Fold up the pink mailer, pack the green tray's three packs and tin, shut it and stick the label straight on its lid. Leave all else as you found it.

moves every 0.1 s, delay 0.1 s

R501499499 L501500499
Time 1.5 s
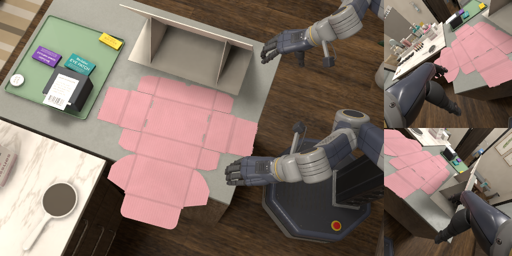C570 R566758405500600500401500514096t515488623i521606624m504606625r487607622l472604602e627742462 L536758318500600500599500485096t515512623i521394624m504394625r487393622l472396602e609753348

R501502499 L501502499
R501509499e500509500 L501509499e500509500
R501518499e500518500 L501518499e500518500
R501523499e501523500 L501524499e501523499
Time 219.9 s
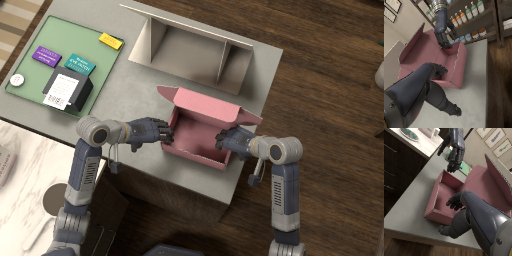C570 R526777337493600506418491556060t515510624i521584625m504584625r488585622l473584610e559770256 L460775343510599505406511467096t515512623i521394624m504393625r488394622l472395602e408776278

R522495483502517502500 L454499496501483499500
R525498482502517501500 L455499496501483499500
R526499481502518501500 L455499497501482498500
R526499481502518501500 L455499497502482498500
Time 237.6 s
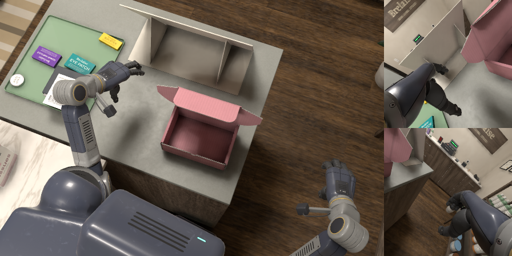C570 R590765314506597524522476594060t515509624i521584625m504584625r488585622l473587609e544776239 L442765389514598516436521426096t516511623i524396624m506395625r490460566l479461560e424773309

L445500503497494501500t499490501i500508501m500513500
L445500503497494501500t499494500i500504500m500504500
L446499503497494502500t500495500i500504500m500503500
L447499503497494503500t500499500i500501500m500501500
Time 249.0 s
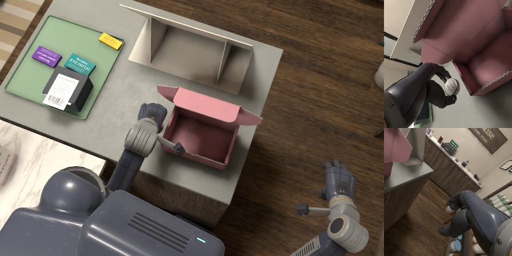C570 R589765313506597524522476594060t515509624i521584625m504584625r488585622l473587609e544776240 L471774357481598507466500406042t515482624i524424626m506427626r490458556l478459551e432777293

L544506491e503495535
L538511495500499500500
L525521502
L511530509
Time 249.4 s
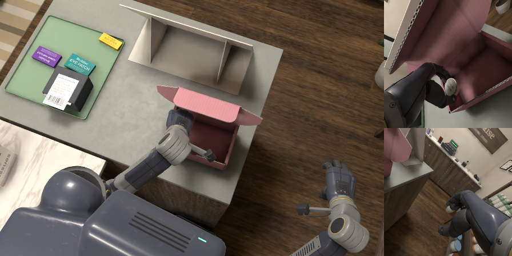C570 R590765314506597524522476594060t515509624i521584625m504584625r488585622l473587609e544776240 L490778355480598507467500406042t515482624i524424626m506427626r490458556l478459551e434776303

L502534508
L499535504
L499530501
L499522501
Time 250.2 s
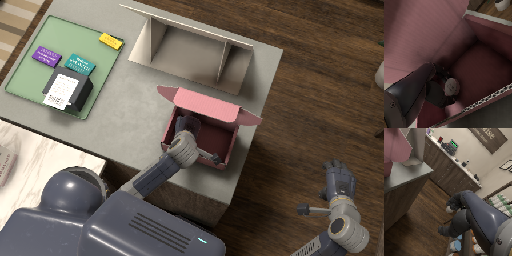C570 R590765313506597524522475594060t515509624i521584625m504584625r488585622l473587609e544776240 L491797358481598508467501406042t515482625i523424625m506427626r490458556l478459551e432777290

L499500500500500500500
hold
Lt499485497i500503499r500499500
hold
Lt499491499i500502500m500507498
Lt500499500i500501500m500501500r500501500
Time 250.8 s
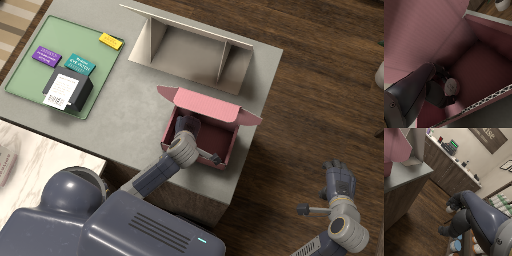C570 R590765313506597524522476594060t515509624i521584625m504584625r488585622l473587609e544776240 L491797358480598508467501406042t515483624i524424625m506427626r490457556l478459551e432777290

Lt500501500i500499500m500499500
Lt501502500i500497500m500497500
Lt501503500i500496500m500496500
Lt500506500i500493501m500491500r500500501l500501501
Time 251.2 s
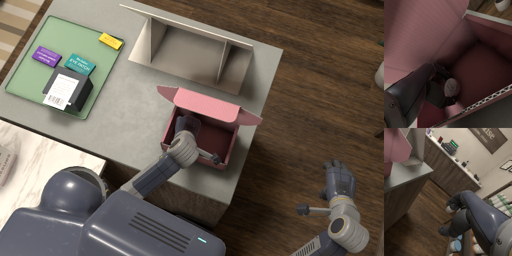C570 R590765313506597524522476594060t515509624i521584625m504584625r488585622l473587609e544776240 L491797358480598508467501406047t515485625i524422625m506424626r490458556l478459551e432777290

Lt500508500i500488500m500490500r500502503l500501504
Lt500506500i500488500r500501506l500501503
Lt500503500i500490499r500501504l501501506
Li500499500r500500503
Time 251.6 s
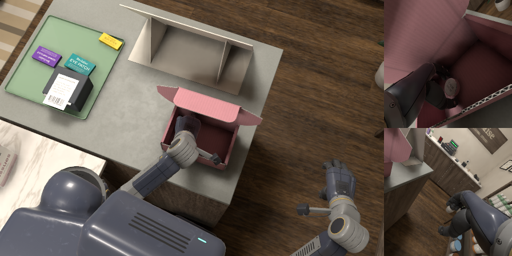C570 R590765313506597524522476594060t515509624i521584625m504584625r488585622l473587609e544776240 L491797358480598508467501406065t515492625i524410625m506414626r490459561l478460555e432777290

Li500504500r500500502l501501504
Lr500500502l500500502
L499492499i500504500r500500502
L499476498499500500500r500500502l500500501
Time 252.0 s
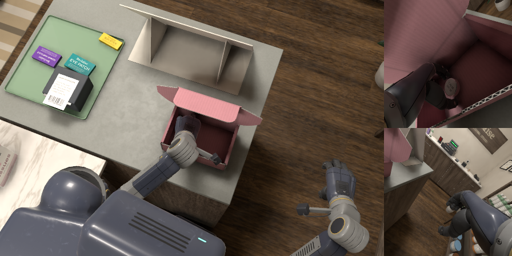C570 R590765313506597524522476594060t515509624i521584625m504584625r488585622l473587609e544776240 L491796358480598508467501406064t515493625i524413625m506414626r490459564l479461559e432777291

L498463495r500500502
L497457492r500500502
L490460491
L475471493
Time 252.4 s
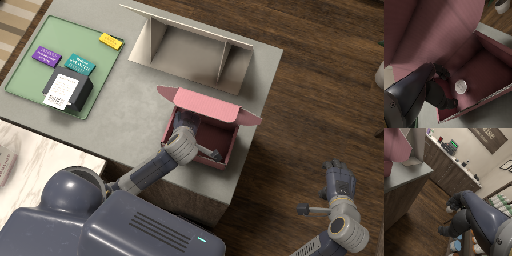C570 R590765314506597524522476594060t515509624i521584625m504584625r488585622l473587609e544776240 L490779355481598507467500406063t515493625i524414625m506414626r490460566l479461560e434776302

L462482499
L454491505
L451495509
L451496511
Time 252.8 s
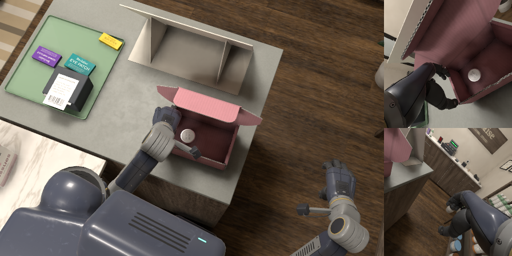C570 R589765313506597524522475594060t515509624i521584625m504584625r488585622l473587609e544776240 L471774357481598507467500406063t515493625i524414625m506414626r490460566l479461560e432777291

L452497515
L454498523501501501500
L455499530
L455500533500502500500
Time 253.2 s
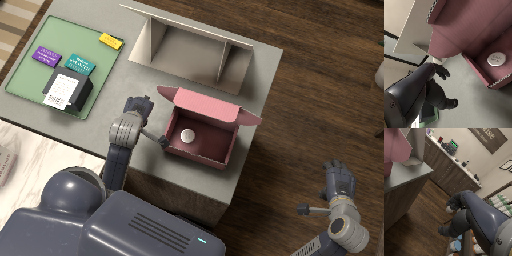C570 R590765313506597524522475594060t515509624i521584625m504584625r488585622l473587609e544776240 L451773367480598507466500406063t515493625i524414625m506414626r490460566l479461560e433777289

L455499533
L455498533500501500500
L455499532501501500500e482495526
L455499532501502500500e479493525
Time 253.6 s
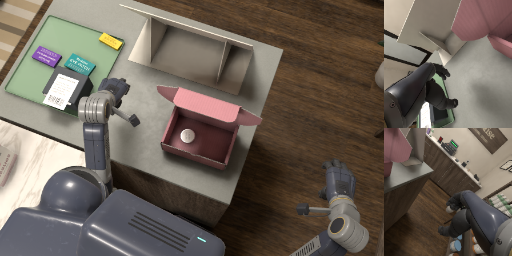C570 R589765314506597524522476594060t515509624i521584625m504584625r488585622l473587609e544776240 L432773382481598507463500407063t515493625i524414625m506414626r490460566l479461560e427776301

L455499532
L456499532501501500500
L456499532500502501500
L456498532
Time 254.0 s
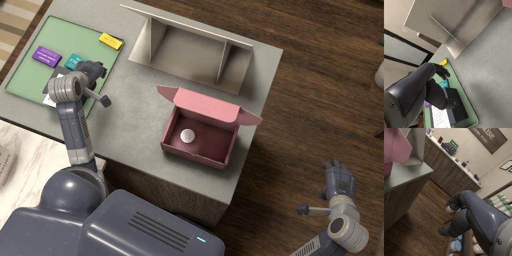C570 R589765314506597524522475594060t515509624i521584625m504584625r488585622l473587609e544776240 L412773397481598508461499408063t515493625i524414625m506414626r490460566l479461560e418771313

L456498532501501500500
L456499532501501500500
L456499532501502500500
L456499532
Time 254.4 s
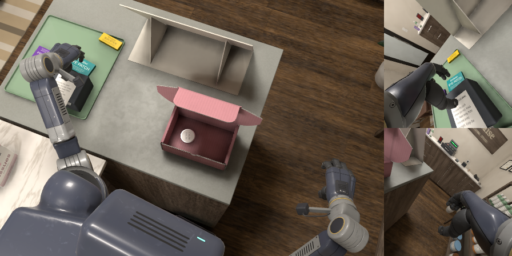C570 R589765314506597524522475594060t515509624i521584625m504584625r488585622l473587609e544776240 L393773412482598508458500409063t515493625i524414625m506414626r490460566l479461560e409762324

L456498532501501501500
L457498532501501501500
L458499530501502501500
L462499528
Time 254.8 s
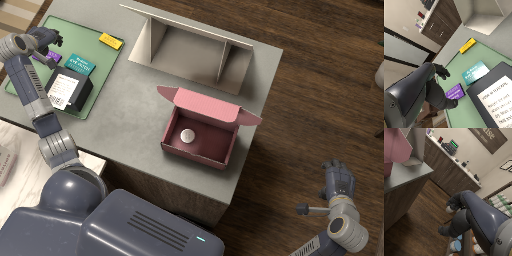C570 R589765314506597524522475594060t515509624i521584625m504584625r488585622l473587609e544776240 L374773426482598509456500410063t515493625i524414625m506414626r490460566l479461560e400748335

L465498526501501500500
L478498516
L493499505
hold
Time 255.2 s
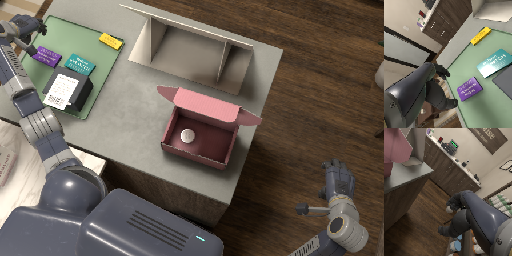C570 R589765314506597524522476594060t515509624i521584625m504584625r488585622l473587609e544776239 L364773434482598509455500411063t515493625i524414625m506414626r490460566l479461560e395736342

hold
hold
hold
hold
L502498498
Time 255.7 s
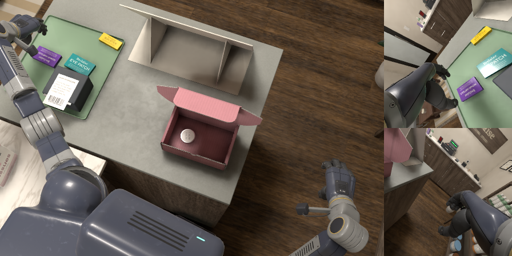C570 R589765314506597524522476594060t515509624i521584625m504584625r488585622l473587609e544776239 L364773434482598509455500411063t515493625i524414625m506414626r490460566l479461560e395736342

hold
hold
hold
L501520498
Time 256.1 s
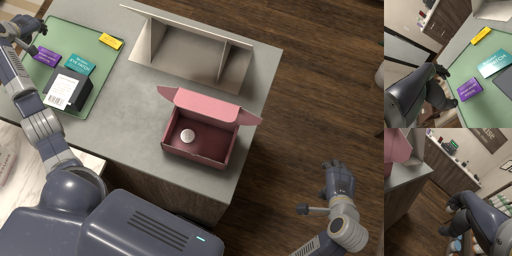C570 R589765314506597524522476594060t515509624i521584625m504584625r488585622l473587609e544776239 L364772434482598509455500411063t515493625i524414625m506414626r490460566l479461560e396736342

L500540498
L500547498
L500541499
L501533498
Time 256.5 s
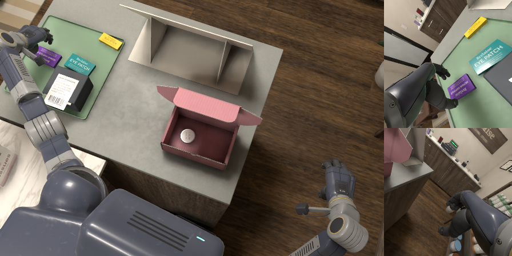C570 R589765314506597524522476594060t515509624i521584625m504584625r488585622l473587609e544776239 L364791434482598509455500411063t515493625i524414625m506414626r490460566l479461560e397740341

L501523498
L500511498
L500502499
hold
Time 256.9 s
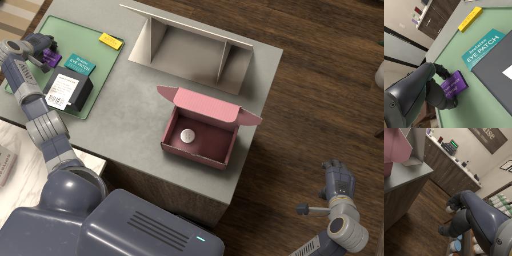C570 R589765313506597524522475594060t515509624i521584625m504584625r488585622l473587609e544776240 L364797434482598510455501411063t515493625i524414625m506414626r490460566l479461560e398739341

hold
Lt500497500i500505501m500505500
Lt500496500i500506500
Lt500496500i500505500m500505499
Lt500496500m500506500
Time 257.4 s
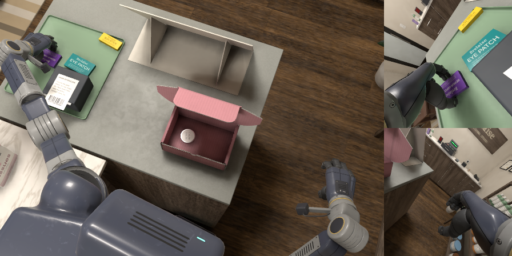C570 R589765314506597524522476594060t515509624i521584625m504584625r488585622l473587609e544776240 L364797434482598510455501411056t515489625i524417625m506419626r490460566l479461560e398739341

Lt500496500i500505500m500505500
Lt500496500m500505500
Lt500496500m500501500
Lt500501500i500505500
hold
Li500505500
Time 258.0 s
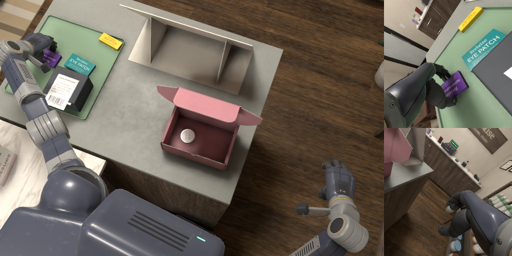C570 R589765314506597524522476594060t515509624i521584625m504584625r488585622l473587609e544776240 L364797434482598510455501410052t515488625i524420626m506422626r490460566l479461560e398739341

Li500505500
hold
Li500505500
Li500505500
Li500505500
Li500506500
hold
Li500506500
L500501497i500507500
Li500507499
Lt500498500i500503499m500502499
Lt500492500i499505499m500504499r500500499l500500499
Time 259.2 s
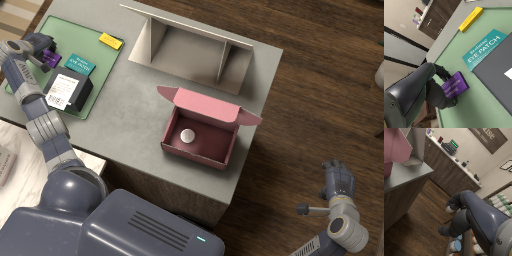C570 R589765314506597524522476594060t515509624i521584625m504584625r488585622l473587609e544776240 L364797434482598510456501410050t515489625i524424626m506423626r490460566l479461560e398740341

Lt501486498i499507498m500506498r500500497l500500497
Lt501484498i499509499m500507499l501500497
Lm500507498r500500497
Li499510498m500508498r500500497l501499498
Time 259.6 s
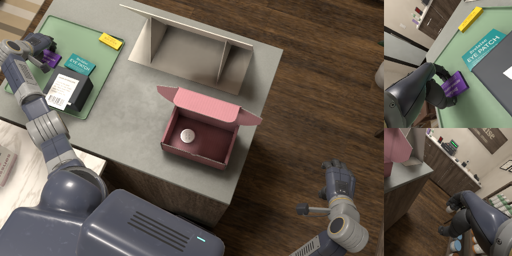C570 R589765314506597524522476594060t515509624i521584625m504584625r488585622l473587609e544776240 L364797434482598510455501410047t515486624i524424625m506424625r490460563l479461557e398740341

Li499510498l501500498
Lr500500497l500500498
Lr500500497l500500498
L500497498
L500481498r500499497l500499498
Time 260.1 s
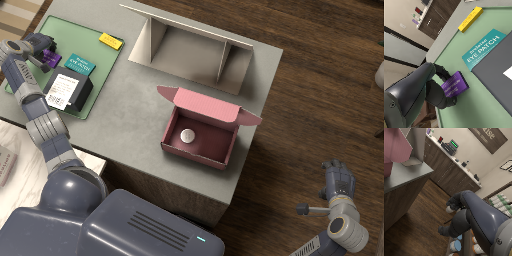C570 R589765314506597524522476594060t515509624i521584625m504584625r488585622l473587609e544776240 L364797434482598510455501410047t515486624i524424625m506424625r490460559l479460554e398740341

L500461499
L502448497e494497497
L506447494t501485498r499499499l500499499
L519462485
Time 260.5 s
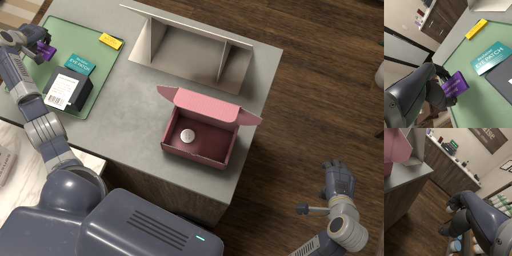C570 R589765314506597524522476594060t515509624i521584625m504584625r488585622l473587609e544776239 L365778433481598510455500410047t515487624i524425625m506424625r490459557l479459552e396740340

L532479475500499500500
L540492469499498500500i500509499r500499499l500499499
L543497467
L545500466500499499500
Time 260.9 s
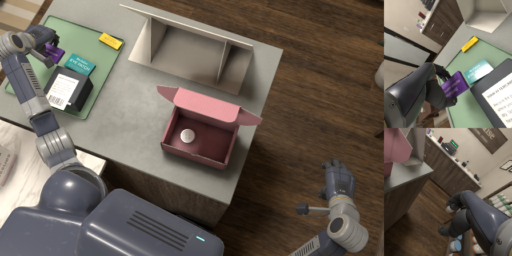C570 R589765314506597524522476594060t515509624i521584625m504584625r488585622l473587609e544776239 L381772421481598509457500410047t515487624i524425625m506424625r490458556l478458551e403755330

L545501465500498499500
L545501465499498500500
L546501465
L546500466499499499500
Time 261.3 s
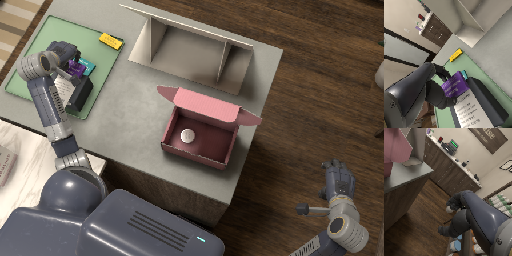C570 R589765314506597524522476594060t515509624i521584625m504584625r488585622l473587609e544776239 L400772406480598509459500409047t515487624i524425625m506424625r490458556l478458551e413767319

L545500466499498499500
L545501466
L545501465500499500500e518513474
L544500465500498500500
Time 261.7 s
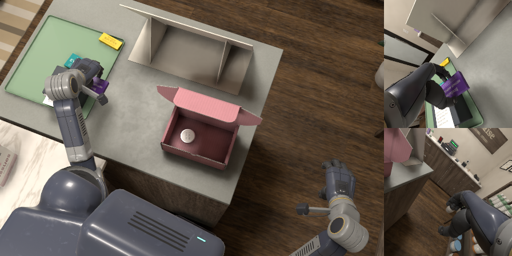C570 R589765314506597524522476594060t515509624i521584625m504584625r488585622l473587609e544776240 L420773391481598509462501408047t515487624i524425625m506424625r490458556l478458551e422773308

L544500466
L545501466499499499500
L544501466499499500500
L544500467499499500500
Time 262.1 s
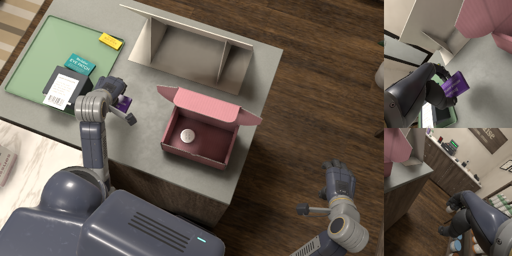C570 R589765314506597524522476594060t515509624i521584625m504584625r488585622l473587609e544776240 L439773376480598508464500407047t515487624i524425625m506424625r490458556l478458551e430777296

L544500466499498500500
L543501466
L542500467500499499500
L528500478500499499500
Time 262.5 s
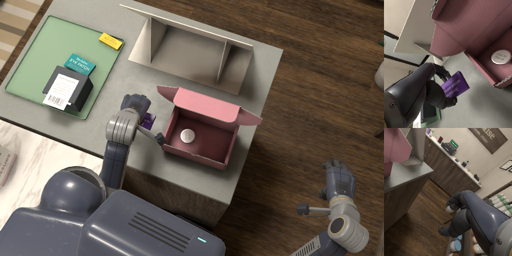C570 R590765313506597524522476594060t515509624i521584625m504584625r488585622l473587609e544776240 L458773362480598507466500406047t515487624i524425625m506424625r490458556l478458551e433777287

L510500491
hold
hold
hold
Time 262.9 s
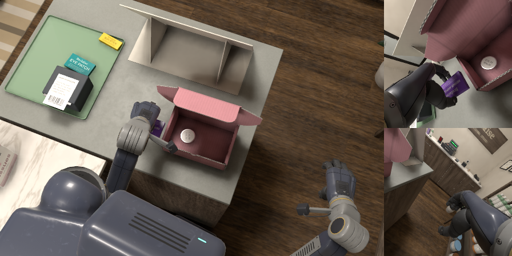C570 R589765314506597524522476594060t515509624i521584625m504584625r488585622l473587609e544776240 L461773360481598507467500406047t515487624i524425625m506424625r490458556l478458551e433777286

hold
L499500500
L498500500
hold
hold
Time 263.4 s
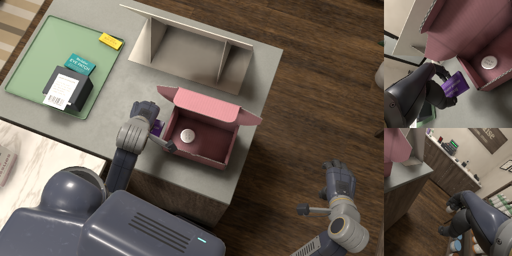C570 R589765313506597524522476594060t515509624i521584625m504584625r488585622l473587609e544776240 L461773360481598507466500406047t515487624i524425625m506424625r490458556l478458551e433777286

hold
L522500493
L544501487
L552502485
L552502485
